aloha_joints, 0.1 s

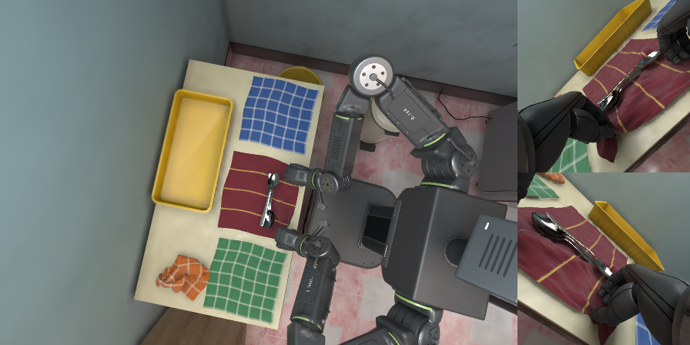R joints 108 31 -127 135 -138 74 -63, 420 -85 13, 2 0 -100, 100 0 2, 16, tips 12 22 105, 17 53 105, 3 48 105, -11 49 103, -23 52 92. L joints 120 27 -132 138 49 -67 122, 405 88 37, 0 0 -100, -100 0 0, 0, tips 12 -34 105, 18 -42 105, 7 -41 107, -10 -38 102, -23 -40 92. Torso joints 588. Base. Camera 517 -6 995, 2 -7 -100, -97 -26 0
[2.091, 0.478, -2.309, 2.417, 0.855, -1.174, 2.128, 0.00, 0.012, -0.034, 0.105, 0.018, -0.042, 0.105, 0.007, -0.041, 0.107, -0.010, -0.038, 0.102, -0.023, -0.040, 0.092, 1.885, 0.545, -2.209, 2.357, -2.404, 1.284, -1.094, 0.19, 0.012, 0.022, 0.105, 0.017, 0.053, 0.105, 0.003, 0.048, 0.105, -0.011, 0.049, 0.103, -0.023, 0.052, 0.092, 0.588, 0.000, 0.000, 0.000]

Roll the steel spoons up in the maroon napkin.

[2.092, 0.478, -2.308, 2.416, 0.857, -1.173, 2.126, 0.00, 0.015, -0.060, 0.093, 0.016, -0.028, 0.099, 0.005, -0.032, 0.102, -0.010, -0.038, 0.102, -0.023, -0.041, 0.092, 1.878, 0.543, -2.214, 2.354, -2.417, 1.286, -1.089, 0.07, 0.013, 0.028, 0.104, 0.017, 0.048, 0.105, 0.003, 0.043, 0.105, -0.011, 0.043, 0.102, -0.023, 0.047, 0.092, 0.588, 0.000, 0.000, 0.000]
